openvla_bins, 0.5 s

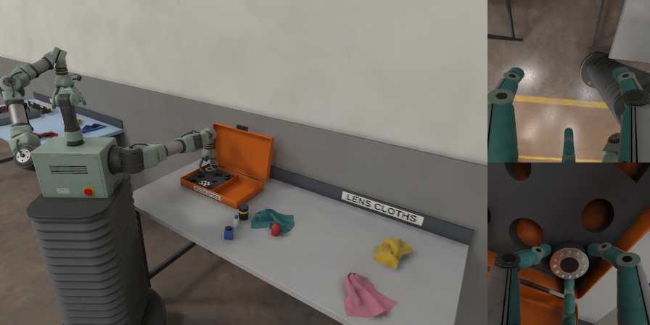R -212 46 2043, -1 90 44, -80 -27 54, 63, tips 0 -39 146, 35 21 146, -32 19 146. L -936 -320 1743, -1 90 43, 100 1 -1, 142, tips 0 82 147, 71 -41 147, -71 -41 147. Base. Camera 966, 1 -90 -43

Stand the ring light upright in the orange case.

128 124 126 128 128 128 130 128 127 128 128 128 129 123 129 128 128 128 128 128 128 128 255 128 128 128 128 128 128 128 128 128 128 128 128
